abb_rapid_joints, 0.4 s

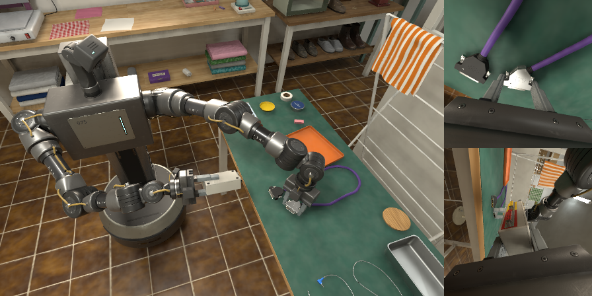R joints 64 -20 -52 69 -31 -9 116, 520 367 126, 14 99 -1, -41 7 91, 41. L joints -66 144 0 34 -19 77 67, 627 628 16, 8 -15 -98, 88 47 0, 54. Torso joints 483. Camera 1002 245 859, -64 19 -74, 29 96 0
T_ROB_R: MoveAbsJ [63.7,-20.1,-52.2,68.7,-30.5,-9.5,115.7], vmax, fine, tool0;
T_ROB_R: g_MoveTo 40.9;
T_ROB_L: MoveAbsJ [-65.6,144.3,0.2,33.7,-18.7,76.6,67.1], vmax, fine, tool0;
T_ROB_L: g_MoveTo 54.1;
Set_torso [482.8];

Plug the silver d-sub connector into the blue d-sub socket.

T_ROB_R: MoveAbsJ [60.8,-19.3,-57.1,75.8,-19.3,-19.7,118.6], vmax, fine, tool0;
T_ROB_R: g_MoveTo 30.8;
T_ROB_L: MoveAbsJ [-52.6,142.4,-1.9,50.4,-18.4,65.1,58.0], vmax, fine, tool0;
T_ROB_L: g_MoveTo 44.9;
